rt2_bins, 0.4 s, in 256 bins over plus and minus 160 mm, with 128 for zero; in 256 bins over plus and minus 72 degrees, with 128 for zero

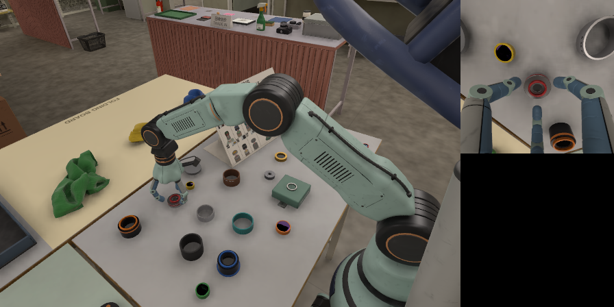R 588 117 35, 0 0 -100, -43 90 0, 61, tips 0 -39 147, 34 19 146, -34 19 146. Base. Camera 38 500 701, 49 -62 -62, -80 -60 -4

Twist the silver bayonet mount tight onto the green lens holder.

0 128 128 121 128 128 128 144 128 128 128 128 128 128 128 128 128 128 128 128
